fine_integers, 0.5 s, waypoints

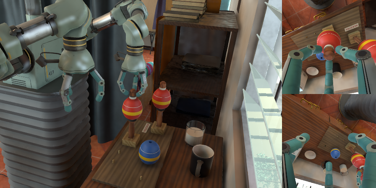R 389 -302 1236, 0 0 -100, 0 100 0, 96, tips 0 -56 146, 48 28 146, -49 28 147. L 470 -42 1161, 0 0 -100, -13 99 0, 35, tips 0 25 146, 23 -13 146, -22 -13 146. Base. Camera 738 -867 1570, -25 87 -44, 95 30 5
38853,-30161,123630,-20,-31411,-42,9589,0,-5610,14647,4838,2779,14642,-4852,2785,14686,46980,-4158,116145,2047,-31325,12,3536,0,2530,14611,2253,-1322,14622,-2233,-1255,14622,0,0,0

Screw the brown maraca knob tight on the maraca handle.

38857,-30162,123623,-19,-31412,-48,9630,0,-5577,14647,4824,2727,14629,-4886,2730,14671,46917,-4126,116113,3427,-31195,-11,2271,0,2030,14611,1753,-1022,14622,-1783,-1055,14622,13,15,4
